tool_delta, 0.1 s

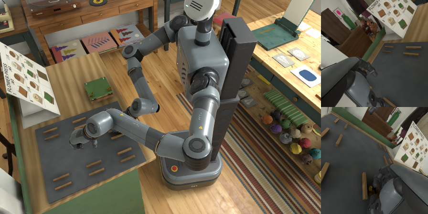R -204 1028 665, -7 100 1, -100 -7 6, 9, tips 18 29 107, 26 64 108, 6 44 74, -13 40 66. L -317 895 507, 1 100 1, 100 -1 -10, 37, tips 17 -10 123, 27 -82 125, 6 -44 75, -13 -41 67. Base. Camera 1046, 0 78 62, 100 0 0

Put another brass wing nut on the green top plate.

R500500508500500500501t500499501i500502501m500501501r500500501 L500500500500500500499t500499501i500500500m500500500r500500500 B500500500
